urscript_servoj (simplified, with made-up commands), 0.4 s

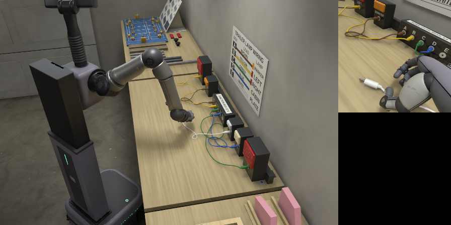R joints 151 42 -54 115 -92 50 69, 343 -403 855, 20 51 -84, 93 -36 0, 12, tips 14 22 90, 14 57 91, 5 36 62, -9 34 55. Torso joints 737. Base. Camera -680 -1213 1845, 61 54 -59, 65 -76 -4
servoj([2.6280, 0.7305, -0.9373, 1.9988, -1.6128, 0.8650, 1.2034])
rq_move(216)
set_thumb([0.014, 0.022, 0.090])
set_index([0.014, 0.057, 0.091])
set_middle([0.005, 0.036, 0.062])
set_ring([-0.009, 0.034, 0.055])
set_torso([0.737])
set_base([0.000, 0.000, 0.0000])

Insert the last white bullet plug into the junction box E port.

servoj([2.5818, 0.7600, -0.8598, 1.9797, -1.6421, 0.8490, 1.1550])
rq_move(215)
set_thumb([0.015, 0.022, 0.090])
set_index([0.014, 0.058, 0.091])
set_ring([-0.009, 0.034, 0.056])
